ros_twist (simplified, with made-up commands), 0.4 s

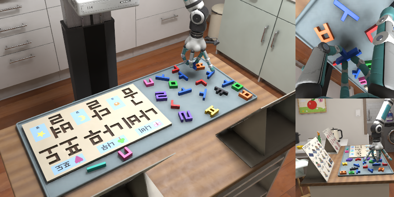R 492 357 878, 0 -1 -100, 10 -99 0, 32, tips 0 -24 147, 106 -34 136, 14 19 147, -14 20 147, -104 -34 137. Base. Camera 1509 -413 1698, -68 35 -65, 45 90 1

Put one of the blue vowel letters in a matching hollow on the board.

twist: {linear: {x: 0.003, y: -0.007, z: 0.002}, angular: {x: 0.01, y: 0.00, z: 0.00}}
gripper: {position: 0.017}
thumb: {thumb_x: 0.000, thumb_y: 0.000, thumb_z: 0.000}
index: {index_x: 0.000, index_y: 0.000, index_z: 0.000}
middle: {middle_x: 0.000, middle_y: 0.000, middle_z: 0.000}
ring: {ring_x: 0.000, ring_y: 0.000, ring_z: 0.000}
little: {little_x: 0.000, little_y: 0.000, little_z: 0.000}
cmd_vel: {linear: {x: 0.095, y: -0.192}, angular: {z: 0.006}}
